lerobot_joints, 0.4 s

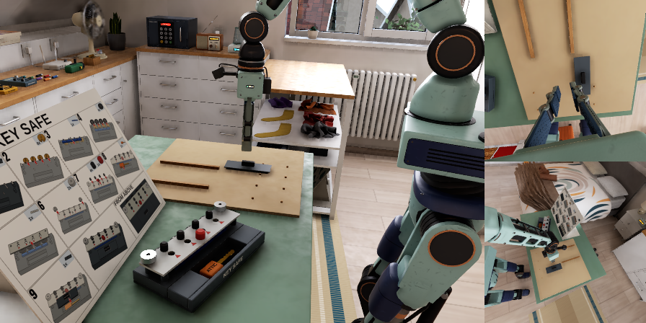R joints 4 32 18 114 -17 35 4, 464 82 113, 0 -1 -100, 37 -93 1, 26. Torso joints 438. Base. Camera 120 995 476, 33 -86 -40, -92 -38 5
{"j1.pos": 4.3, "j2.pos": 32.5, "j3.pos": 18.3, "j4.pos": 114.5, "j5.pos": -17.5, "j6.pos": 35.5, "j7.pos": 4.2, "grip.pos": 19, "t1.pos": 437.8, "forward.pos": 0.0, "left.pos": 0.0, "turn_left.pos": 0.0}

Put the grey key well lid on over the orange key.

{"j1.pos": 7.4, "j2.pos": 38.1, "j3.pos": 13.7, "j4.pos": 112.7, "j5.pos": -17.1, "j6.pos": 31.0, "j7.pos": 5.7, "grip.pos": 19, "t1.pos": 437.8, "forward.pos": 0.0, "left.pos": 0.0, "turn_left.pos": 0.0}
